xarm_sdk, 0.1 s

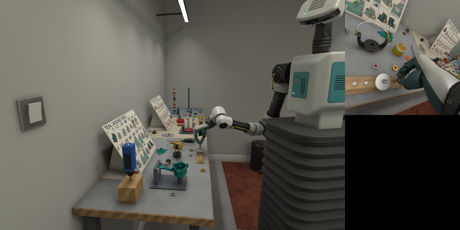R 404 -378 870, 4 -4 -100, 71 -70 6, 0, tips 16 40 124, 23 51 124, 6 58 125, -10 41 57, -21 41 52. Base. Camera 709 772 1300, -11 -97 -21, -99 12 -2
arm.set_servo_cartesian([403.9, -378.2, 869.8, 176.7, 0.1, 45.4])
arm.set_gripper_position(0)
arm.move_thumb(16.2, 40.1, 124.1)
arm.move_index(23.4, 51.0, 124.2)
arm.move_middle(6.1, 58.0, 125.3)
arm.move_ring(-9.7, 41.0, 57.1)
arm.move_little(-21.5, 40.6, 52.0)
base.move(0.0, 0.0, 0.0)

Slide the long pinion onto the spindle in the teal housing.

arm.set_servo_cartesian([407.2, -376.6, 900.4, 178.2, -0.9, 44.4])
arm.move_thumb(15.5, 46.7, 121.8)
arm.move_index(23.1, 49.8, 123.7)
arm.move_middle(5.9, 52.4, 123.0)
arm.move_ring(-9.8, 41.2, 56.7)
arm.move_little(-21.1, 40.6, 52.0)
